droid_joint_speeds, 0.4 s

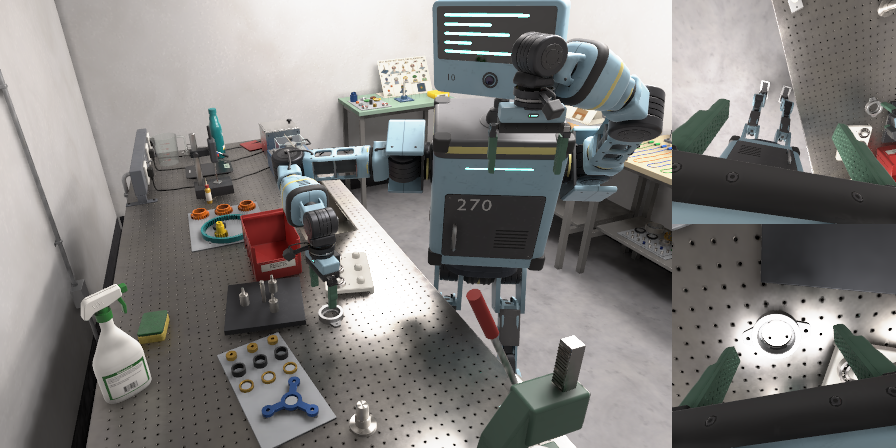R joints 77 88 -72 123 -97 84 88, 333 -442 77, 0 -3 -100, -80 -60 2, 100. L joints 141 2 -83 56 -61 115 -116, 432 2 478, 0 0 -100, 0 -100 0, 110. Torso joints 493. Base. Camera 1373 -177 833, -87 -18 -46, -18 98 -5

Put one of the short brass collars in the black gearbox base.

[-0.02, -0.10, 0.00, 0.01, 0.01, 0.02, 0.24, 0.09, 0.00, 0.00, 0.00, 0.00, 0.00, 0.00, 0.00, 0.00, 0.000, 0.000, 0.000, 0.000]
